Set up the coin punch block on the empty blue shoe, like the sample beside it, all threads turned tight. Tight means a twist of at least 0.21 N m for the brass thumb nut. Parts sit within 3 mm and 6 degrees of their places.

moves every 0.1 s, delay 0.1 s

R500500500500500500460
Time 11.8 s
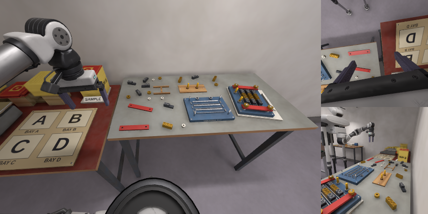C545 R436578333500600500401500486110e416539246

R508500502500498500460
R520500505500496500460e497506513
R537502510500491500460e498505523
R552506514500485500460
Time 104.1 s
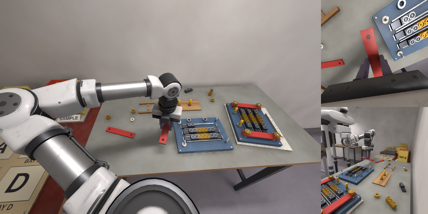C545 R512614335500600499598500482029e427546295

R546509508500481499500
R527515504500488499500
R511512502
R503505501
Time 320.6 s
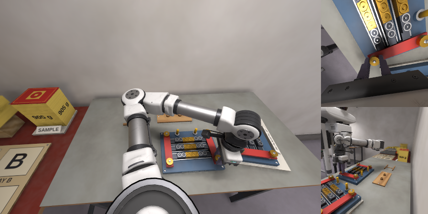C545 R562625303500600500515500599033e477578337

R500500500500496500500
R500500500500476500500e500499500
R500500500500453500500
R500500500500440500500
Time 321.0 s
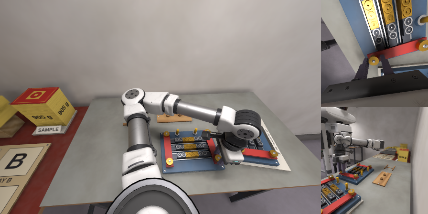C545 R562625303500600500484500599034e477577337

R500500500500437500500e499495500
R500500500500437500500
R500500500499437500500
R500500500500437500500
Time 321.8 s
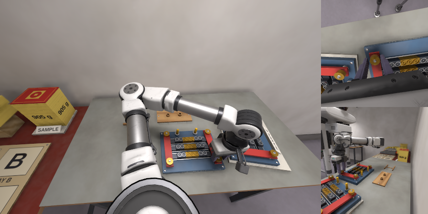C545 R562625303500600500406500466034e477570337

R500500500500437500500
R500500499500437500500
R500500500500437499500e497493499
R500500500500437500500
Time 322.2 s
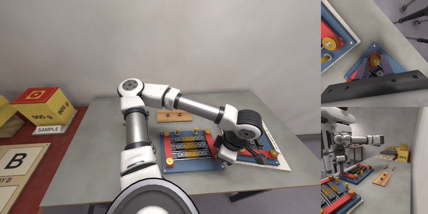C545 R562625303500600500456500410034e477566336

R500500500500437500500
R500500500500437500500
R500500500500437500500
R500500500500437500500
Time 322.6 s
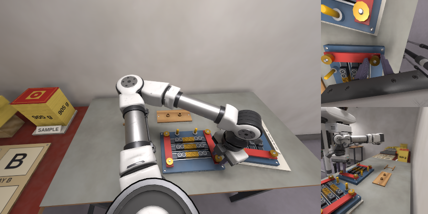C545 R562625303500600500551500414034e477561335

R500500500500437500500e499490498
R500500499500437500500
R500500499500437500500
R500500500500437500500
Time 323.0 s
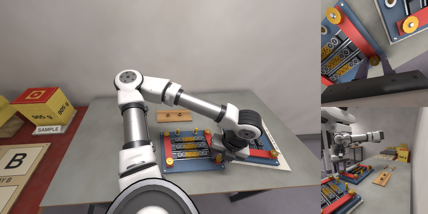C545 R562625303500600500599500485034e477556334

R500500500500437500500e500487497
R500500500500437500500
R500500500500442500485
R500500500500462500500
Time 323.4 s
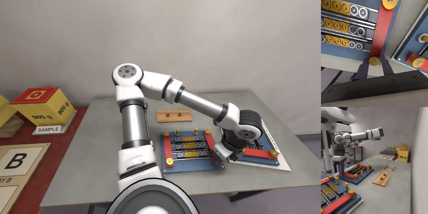C545 R562625303500600500581500558034e477552333

R500500500500484500500
hold
hold
hold
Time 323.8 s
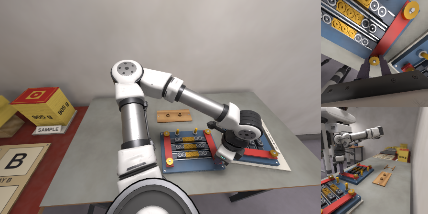C545 R562625303500600500566500575026e477549333

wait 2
R500500501500525500490
R500500501500549500500
R501500501500562500500e498520506
R501500501500563499500
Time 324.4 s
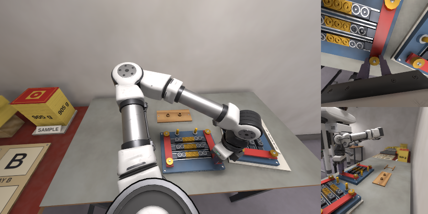C545 R561625303499600500595501532026e477553334

R501500501500564499500
R501500501500564499500
R501500501501564500500
R501500500500563500500
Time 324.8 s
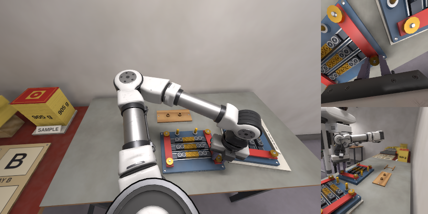C545 R561625303500600499590500456025e476558335

R501500501500563500500
R501500501500563499500
R501500501500563499500e499515502
R501500501500563500500
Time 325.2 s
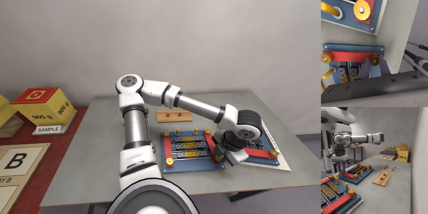C545 R561625303500600500512500401025e477564336

R501500501500563500500
R501500501500563499500
R501500501500563499500
R501500501500563500500e500514502
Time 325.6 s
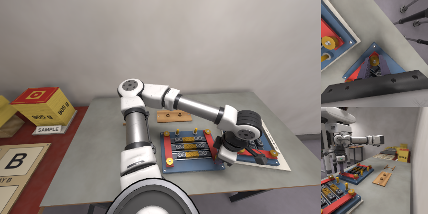C545 R561625303500600500440500420025e477567336

R501500502500563500500
R501500502500563500500
R501500502500563500500
R501500502500563500500
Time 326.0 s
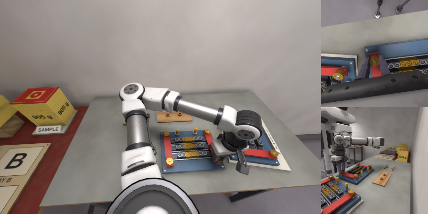C545 R561625303500600500400500496025e477571337

R501500502500563500500
R501500502500563499500
R501500502500563499500
R501500502500563499500e501509500
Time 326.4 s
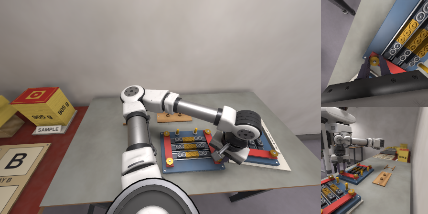C545 R561625303500600499442500581025e477575337

R501500502500562499500
R502500502500558499510
R502500502500538499509
R502500502500516499500
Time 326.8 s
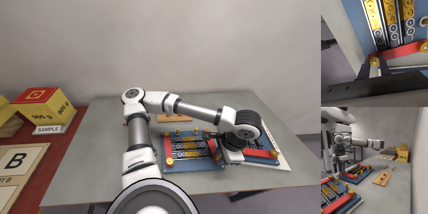C545 R561625303500600500510500600026e478577337

R500500500500503500500
R499500500500497500500
R499500500500477500500e499499500
R500500500500456500500
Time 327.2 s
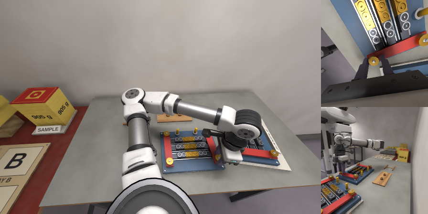C545 R562625303500600500505500600034e477577337

R500500500500445500500e500496501
R500499500500443500500
R500500499500442500500
R500500500500442500500
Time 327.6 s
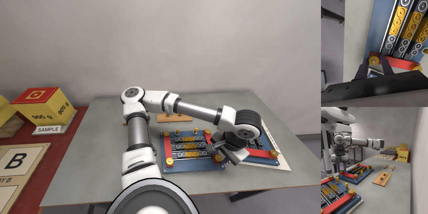C545 R562625303500600500441500581034e477576337

R500500500500442500500e499494500
R500500500499442500500
R500500499499442499500
R500500500500442500500
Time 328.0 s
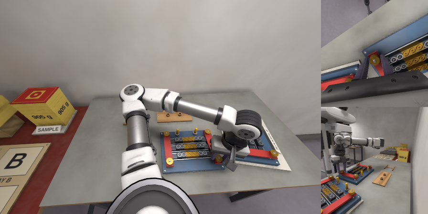C545 R562625303500600500400500502034e477572337

R500500500500442500500e499495500
R501500500500442500500
R500500500500442500500
R500500500500443500500
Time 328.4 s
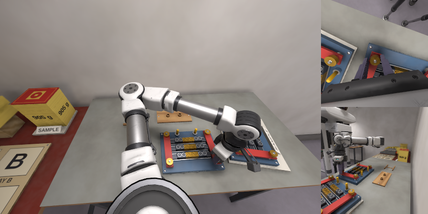C545 R562626303500600500423500436034e477571337

R500500500500443500500
R500500500500442500500
R500500500500442500500
R500500500500442499500e498493498
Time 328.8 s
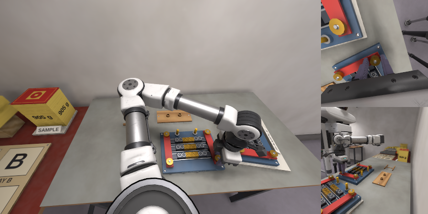C545 R562626303500600500503500400034e477565336

R500500500500442499500
R500500499500442500500
R500500500500442500500
R500500500500446500485
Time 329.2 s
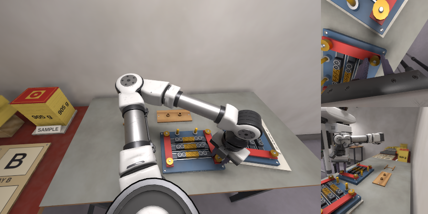C545 R562625303500600500574500433034e477560335

R500500500500465500500
R500500500499486500500
hold
R500500500500500500500
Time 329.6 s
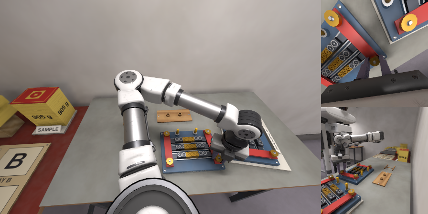C545 R562625303500600500591500459027e476558335

hold
hold
R500500499500500500490
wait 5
R500500500500522500500e499509502
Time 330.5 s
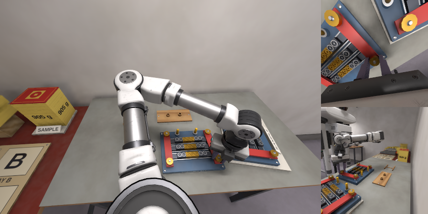C545 R562625303500600500591500459027e476558335

R500500500500543500500
R500500500500555500500
R500500500500555500500
R500500500500555500500
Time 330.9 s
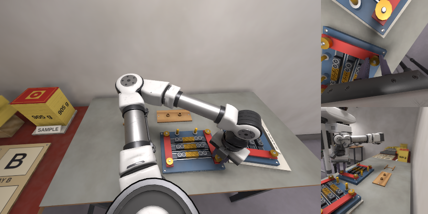C545 R562625303500600500555500416027e476561335

R500500500500555500500
R500500501500556500500
R500500501500556500500
R500500501500556500500e498512502
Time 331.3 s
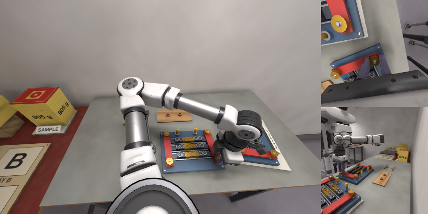C545 R562625303500600500471500404027e477566336

R500500501500555500500
R500500502500555500500
R500500502500555500500
R500500502500552500500
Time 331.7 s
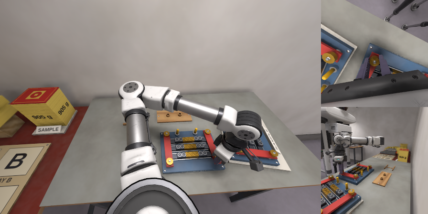C545 R562625302500600500417500444027e477569337

R500500503501549500500
R500500503501548500500e499509501
R501500503501547500500
R501500503501547500500
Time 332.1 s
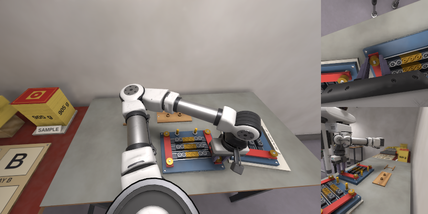C545 R561626303499600500402499518027e477574337

R501500502500545499500
R501500500500530500500
hold
hold
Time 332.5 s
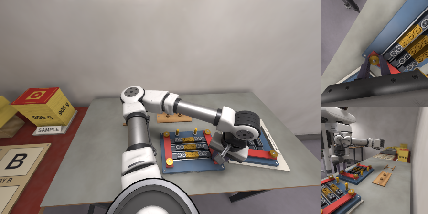C545 R562626303500600500417500556025e477575337

hold
R500500500500524500500
R500500500500543500500e500507500
R500500500500536500500
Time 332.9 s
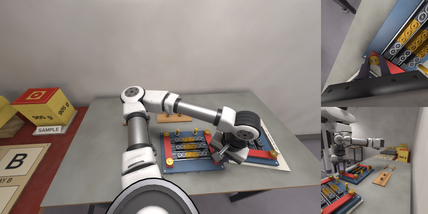C545 R562626303500600500430500571025e477575337

R499500500500516500500
hold
hold
R499500500500525500500
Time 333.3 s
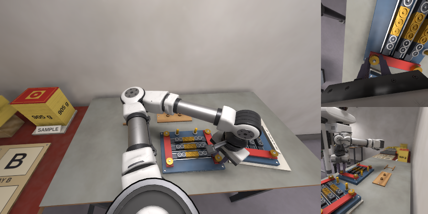C545 R562625303500600500447500585026e477576337

R499500500501544500500
R499500501501537500490
R500500501500516500490
hold
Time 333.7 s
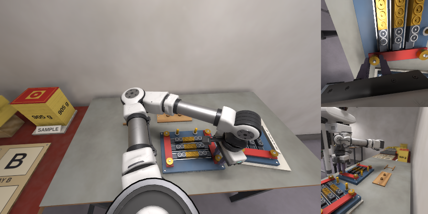C545 R562625303500600500486500599027e477577337

hold
hold
hold
R500500501501500500510
R500500501501500500507
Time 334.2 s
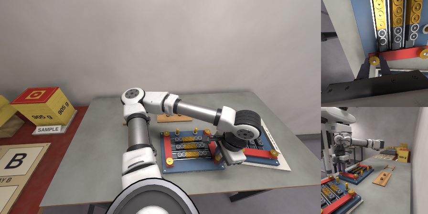C545 R562625303500600499487501599026e477577337

hold
hold
hold
hold
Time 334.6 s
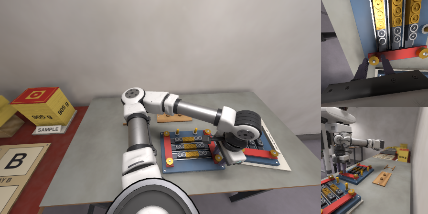C545 R562625303500600500488500599033e477577337

hold
hold
R500491500
R500480500500500500540
R499466500500500500540
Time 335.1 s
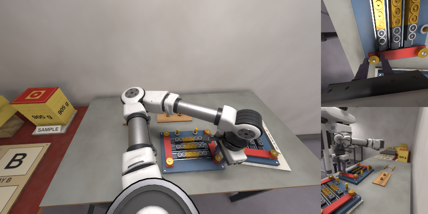C545 R562621303500600500487500599033e478575337

R499456500500500501540e500463498
R500451500500500501540e500456496
R501451500500500500540e501463495
R500461500500500500526
